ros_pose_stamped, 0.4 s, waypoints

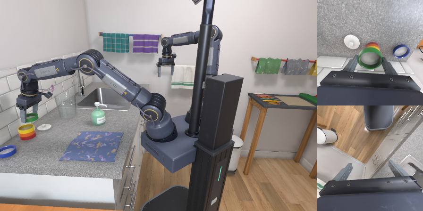R 428 -169 1155, 0 0 -100, 0 100 0, 110. L 467 681 1028, 16 19 -97, -78 63 0, 70. Base. Camera -564 657 1451, 73 -56 -39, -60 -80 3
right_pose: {position: {x: 0.4285, y: -0.1691, z: 1.1546}, orientation: {x: 0.000, y: -1.000, z: 0.001, w: 0.001}}
right_gripper: {position: 0.1100}
left_pose: {position: {x: 0.4670, y: 0.6809, z: 1.0275}, orientation: {x: -0.427, y: 0.896, z: 0.053, w: 0.112}}
left_gripper: {position: 0.0697}
base: {forward: 0.0000, left: 0.0000, turn_left: 0.000}

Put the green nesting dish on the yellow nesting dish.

right_pose: {position: {x: 0.4284, y: -0.1692, z: 1.1546}, orientation: {x: 0.000, y: -1.000, z: 0.001, w: 0.000}}
left_pose: {position: {x: 0.4758, y: 0.7083, z: 1.0163}, orientation: {x: -0.427, y: 0.895, z: 0.055, w: 0.116}}
left_gripper: {position: 0.0662}
base: {forward: 0.0000, left: 0.0001, turn_left: -0.001}
